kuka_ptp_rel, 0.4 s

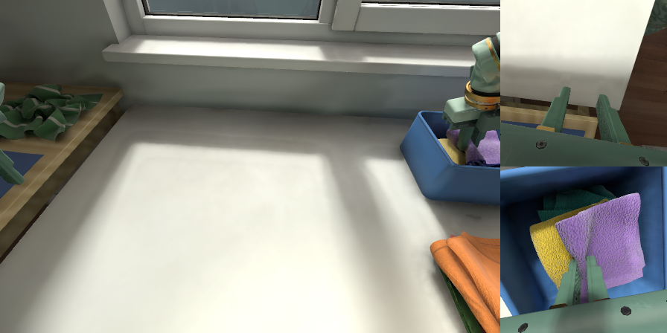R joints 117 32 -121 45 -115 95 -16, 697 -442 101, 5 -33 -94, -1 -94 33, 10. L joints 137 81 -96 129 158 -134 5, 390 354 216, -1 0 -100, -100 7 1, 36. Torso joints 170. Base. Head 6 46. Camera 227 8 462, 69 7 -72, 10 -99 0

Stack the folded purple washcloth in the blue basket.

R: PTP_REL {A1 -0.16, A2 -0.15, A3 0.03, A4 -0.33, A5 0.07, A6 -0.08, A7 -0.11}
R: GRIP(5.1)
